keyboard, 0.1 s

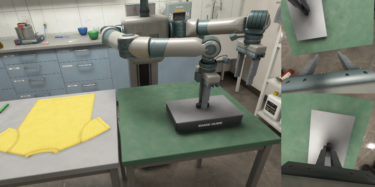R 251 453 687, 0 100 0, 14 0 -99, 17. L 464 382 795, -1 100 0, -14 0 99, 80. Base. Camera 524, -3 48 88, 100 5 0

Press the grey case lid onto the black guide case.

R> f3 w1 x17
